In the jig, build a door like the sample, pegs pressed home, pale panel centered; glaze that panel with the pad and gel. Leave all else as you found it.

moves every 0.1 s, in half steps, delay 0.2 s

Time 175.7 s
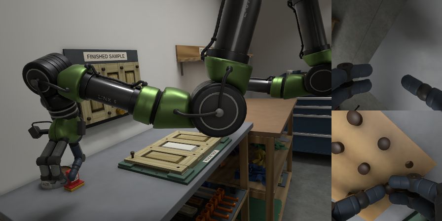C510 R553574506498600507520507402003t500490629i512511631m488509630e628520435 L441556362497593462508538592036t500527629i512474630m488474631e524520359

hold
hold
hold
R502494499
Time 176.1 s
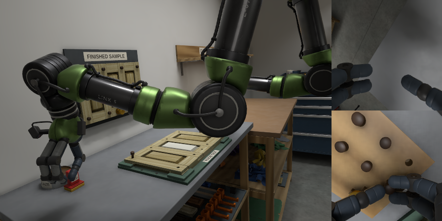C510 R553573506498600507520507402003t500489629i512511630m488509630e628520435 L441556362497593462508538592036t500527629i512474630m488474631e524520359

R502490499
R502486499497500499500
R503486501492500498500
R498488504
R494492506
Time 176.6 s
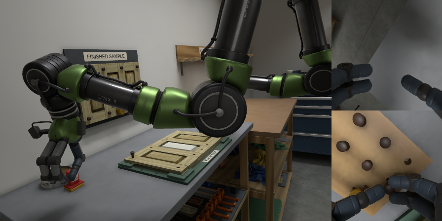C510 R553572506498600506520507402003t500489629i512511630m488509630e628520435 L441556362497593462508538592036t500527629i512474630m488474631e524520359

R492498505
R492502505
R495506503
R499508503
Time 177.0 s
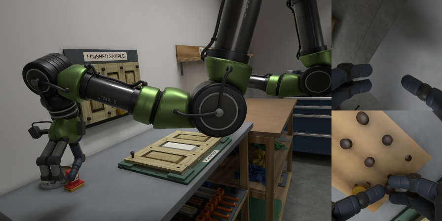C510 R552570506499600503520503402003t500489629i512511630m488509630e625521437 L441556362497593462508538592036t500527629i512474630m488474631e524520359

R503510501
R503510501
R502508499
R502508499
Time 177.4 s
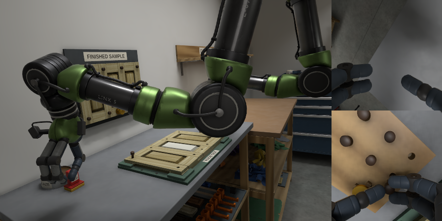C510 R551571507499600503520503402003t500489629i512511630m488509630e625521437 L441556362497593462508538592036t500527629i512474630m488474631e524520359

hold
R502502499
R503484501
R497464495
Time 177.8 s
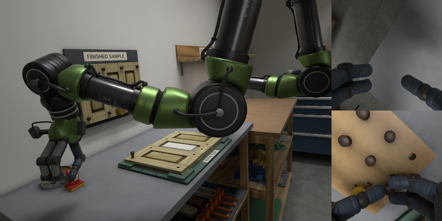C510 R551572507499600503520503402002t500490629i512510630m488509630e625521437 L441556362497593462508538592036t500527629i512474630m488474631e524520359

R469454475
R435458449
R400474424
R381488410
